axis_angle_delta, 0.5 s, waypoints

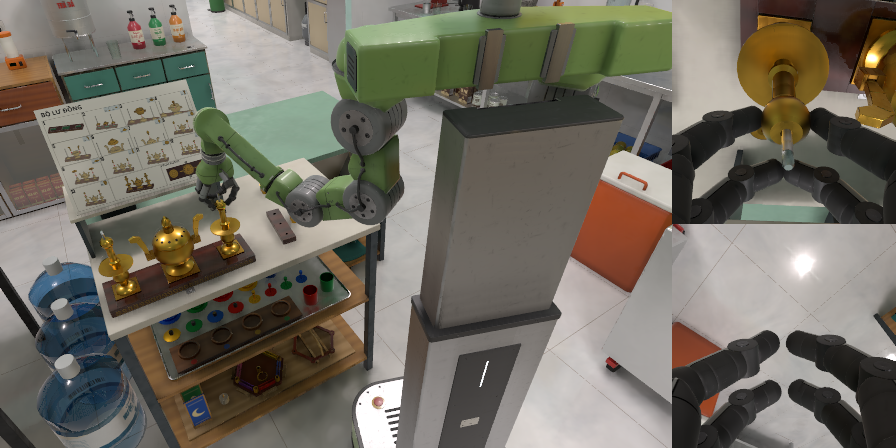R 388 -465 206, 22 -10 -97, 42 91 0, 3, tips 19 -10 146, 18 10 146, -18 10 147, -18 -10 147. L 408 544 200, 19 12 -97, -42 90 3, 27, tips 18 22 146, 18 -21 146, -18 -7 142, -18 7 142. Base. Camera -675 404 901, 78 -14 -61, -20 -98 -3

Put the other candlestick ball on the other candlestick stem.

right position: 0.0 0.0 0.0; gripper: 0.4; thumb: 0.0 0.0 0.0; index: 0.0 0.0 0.0; middle: 0.0 0.0 0.0; ring: 0.0 0.0 0.0
left position: 0.0 -0.1 0.0; gripper: 3.4; thumb: 0.0 0.4 -0.1; index: 0.0 -0.4 -0.1; middle: 0.0 -0.3 0.0; ring: 0.0 0.3 0.0
base: 0.0 0.0 0.0
